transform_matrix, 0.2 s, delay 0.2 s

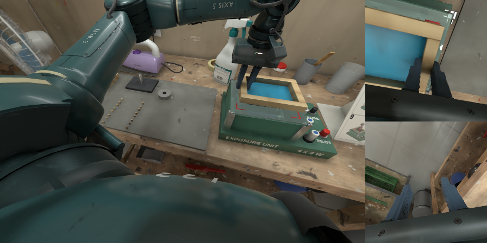R 289 -366 163, 1 -1 -100, 49 87 -1, 50. L 502 113 160, -1 1 -100, -38 92 2, 17. Base. Head 36 50. Camera 92 45 429, 52 38 -77, 59 -81 0
right matrix: -0.873 0.488 0.008 0.289 0.488 0.873 -0.012 -0.366 -0.013 -0.007 -1.000 0.163; gripper: 0.050
left matrix: -0.924 -0.383 -0.014 0.502 -0.383 0.924 0.011 0.113 0.009 0.016 -1.000 0.160; gripper: 0.017
base: 0.000 0.000 0.000
head: 0.628 0.874

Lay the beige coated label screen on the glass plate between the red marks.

right matrix: -0.873 0.488 0.008 0.289 0.488 0.873 -0.012 -0.366 -0.013 -0.006 -1.000 0.163
left matrix: -0.921 -0.390 -0.007 0.504 -0.390 0.921 0.004 0.111 0.005 0.006 -1.000 0.146; gripper: 0.000
head: 0.625 0.874
